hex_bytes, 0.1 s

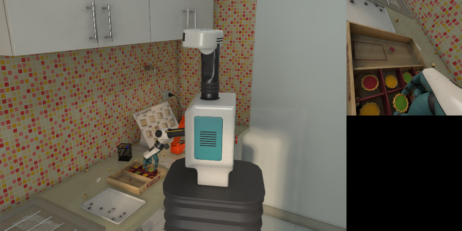R -151 823 1618, 0 100 0, -98 0 -20, 20, tips 15 21 124, 15 69 126, 6 43 68, -10 42 60, -22 40 54. Base. Camera 860, -1 29 96, 100 2 0

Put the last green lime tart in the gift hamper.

800800800800800800F3E8047E38017FE826806800800800800800800800800800800800800
